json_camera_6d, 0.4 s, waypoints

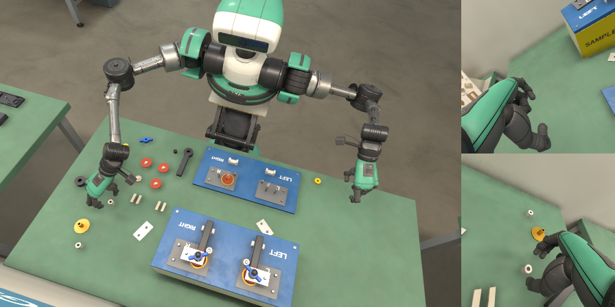R -444 163 960, -9 52 85, -71 56 -42, 44, tips 15 18 124, 23 76 125, 6 76 125, -10 40 66, -22 39 60. L 406 126 923, -9 52 85, 0 -85 53, 31, tips 16 -15 108, 16 -79 108, 7 -44 74, -10 -40 66, -22 -39 60. Base. Camera 990, 8 -52 -85
{"right": {"position": [-0.444, 0.163, 0.960], "rotation": [0.694, 0.643, -0.324, -0.715, 0.560, -0.419], "gripper": 0.044, "thumb": [0.015, 0.018, 0.124], "index": [0.023, 0.076, 0.125], "middle": [0.006, 0.076, 0.125], "ring": [-0.010, 0.040, 0.066], "little": [-0.022, 0.039, 0.060]}, "left": {"position": [0.406, 0.126, 0.923], "rotation": [-0.996, -0.050, -0.079, 0.001, -0.850, 0.526], "gripper": 0.031, "thumb": [0.016, -0.015, 0.108], "index": [0.016, -0.079, 0.108], "middle": [0.007, -0.044, 0.074], "ring": [-0.010, -0.040, 0.066], "little": [-0.022, -0.039, 0.060]}, "base": [0.000, 0.000, 0.000]}

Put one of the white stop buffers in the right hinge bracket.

{"right": {"position": [-0.445, 0.176, 0.984], "rotation": [0.694, 0.643, -0.324, -0.715, 0.560, -0.419], "gripper": 0.033, "thumb": [0.015, 0.023, 0.124], "index": [0.023, 0.069, 0.125], "middle": [0.006, 0.070, 0.125], "ring": [-0.010, 0.040, 0.067], "little": [-0.021, 0.039, 0.060]}, "left": {"position": [0.406, 0.126, 0.924], "rotation": [-0.996, -0.052, -0.076, 0.004, -0.851, 0.526], "gripper": 0.031, "thumb": [0.016, -0.015, 0.108], "index": [0.015, -0.079, 0.108], "middle": [0.007, -0.044, 0.074], "ring": [-0.010, -0.040, 0.065], "little": [-0.021, -0.039, 0.060]}, "base": [0.000, 0.000, 0.000]}
